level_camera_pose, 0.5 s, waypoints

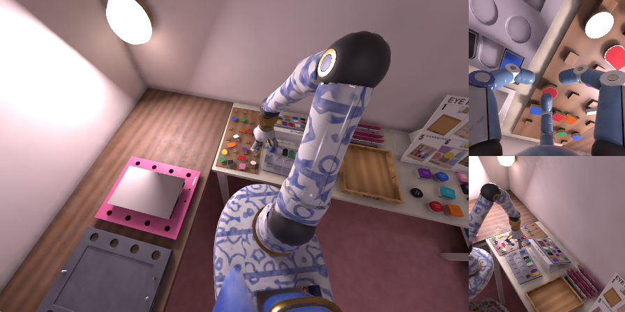R 128 689 438, 1 100 0, -96 1 29, 37, tips 0 -27 132, 23 13 132, -23 13 133. Base. Camera 720, 0 87 49, 100 0 0
R532672360501600500404501529037t500500500i500500500m500500500 B500500500

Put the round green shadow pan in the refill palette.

R512672395500600500412500547037i500499500
